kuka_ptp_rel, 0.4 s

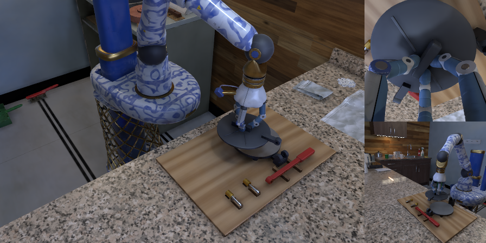R joints 39 25 46 101 -23 61 -85, 507 -30 962, 2 -3 -100, -18 98 -4, 15, tips 0 -17 145, 13 7 145, -13 7 145. Torso joints 482. Base. Camera 842 -675 1583, -51 55 -66, 73 68 1

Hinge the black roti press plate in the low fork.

PTP_REL {A1 -12.39, A2 3.62, A3 -5.43, A4 -3.02, A5 -1.42, A6 -0.87, A7 26.18}
GRIP(11.4)
